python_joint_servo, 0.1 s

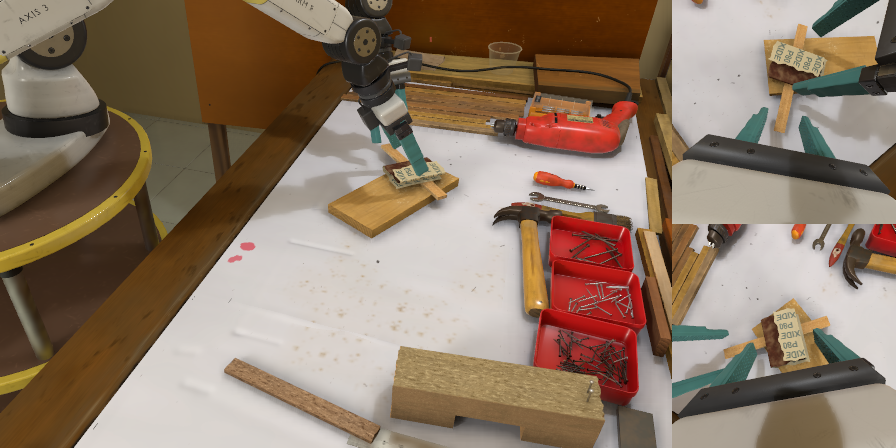R joints -39 66 3 66 -23 28 19, 676 356 73, 36 28 -89, 61 -79 0, 98. L joints 51 47 19 87 6 40 -91, 619 449 59, 29 -31 -91, -72 -69 0, 55. Camera 856 -621 622, -26 77 -59, 95 31 0
right.servo_j([-0.682, 1.147, 0.058, 1.155, -0.398, 0.495, 0.332])
right.gripper.move(0.098)
left.servo_j([0.898, 0.817, 0.340, 1.519, 0.105, 0.698, -1.590])
left.gripper.move(0.055)

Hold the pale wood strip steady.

right.servo_j([-0.683, 1.146, 0.057, 1.156, -0.398, 0.495, 0.332])
left.servo_j([0.899, 0.814, 0.341, 1.523, 0.106, 0.697, -1.590])
